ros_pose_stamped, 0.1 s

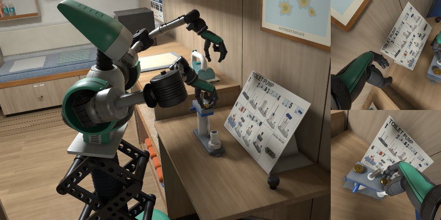R 439 93 988, 1 0 -100, 97 25 1, 16, tips 14 31 124, 25 62 124, 7 63 124, -10 43 56, -22 41 51. L 491 304 1125, 0 -1 -100, -96 27 0, 34, tips 15 -22 124, 24 -72 126, 6 -72 126, -10 -40 66, -21 -39 59. Base. Camera 434 -1132 1550, -13 90 -42, 99 9 -10
right_pose: {position: {x: 0.4391, y: 0.0925, z: 0.9877}, orientation: {x: 0.613, y: 0.790, z: 0.002, w: 0.005}}
right_gripper: {position: 0.0161}
right_thumb: {thumb_x: 0.0137, thumb_y: 0.0315, thumb_z: 0.1240}
right_index: {index_x: 0.0248, index_y: 0.0619, index_z: 0.1245}
right_middle: {middle_x: 0.0068, middle_y: 0.0632, middle_z: 0.1242}
right_ring: {ring_x: -0.0100, ring_y: 0.0433, ring_z: 0.0557}
right_little: {little_x: -0.0217, little_y: 0.0415, little_z: 0.0511}
left_pose: {position: {x: 0.4907, y: 0.3041, z: 1.1250}, orientation: {x: 0.606, y: -0.796, z: 0.001, w: 0.003}}
left_gripper: {position: 0.0344}
left_thumb: {thumb_x: 0.0152, thumb_y: -0.0222, thumb_z: 0.1244}
left_index: {index_x: 0.0238, index_y: -0.0716, index_z: 0.1255}
left_middle: {middle_x: 0.0063, middle_y: -0.0716, middle_z: 0.1256}
left_ring: {ring_x: -0.0097, ring_y: -0.0401, ring_z: 0.0657}
left_little: {little_x: -0.0209, little_y: -0.0390, little_z: 0.0593}
base: {forward: 0.0000, left: 0.0000, turn_left: 0.000}

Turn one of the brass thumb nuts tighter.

right_pose: {position: {x: 0.4404, y: 0.0928, z: 0.9893}, orientation: {x: 0.630, y: 0.776, z: 0.001, w: 0.004}}
right_gripper: {position: 0.0011}
right_thumb: {thumb_x: 0.0240, thumb_y: 0.0621, thumb_z: 0.1108}
right_index: {index_x: 0.0217, index_y: 0.0493, index_z: 0.1195}
right_middle: {middle_x: 0.0059, middle_y: 0.0502, middle_z: 0.1188}
right_ring: {ring_x: -0.0101, ring_y: 0.0435, ring_z: 0.0554}
right_little: {little_x: -0.0213, little_y: 0.0415, little_z: 0.0511}
left_pose: {position: {x: 0.4913, y: 0.3040, z: 1.1248}, orientation: {x: 0.606, y: -0.796, z: 0.001, w: 0.003}}
left_gripper: {position: 0.0346}
left_thumb: {thumb_x: 0.0154, thumb_y: -0.0224, thumb_z: 0.1244}
left_index: {index_x: 0.0236, index_y: -0.0719, index_z: 0.1256}
left_ring: {ring_x: -0.0098, ring_y: -0.0402, ring_z: 0.0652}
left_little: {little_x: -0.0215, little_y: -0.0390, little_z: 0.0588}
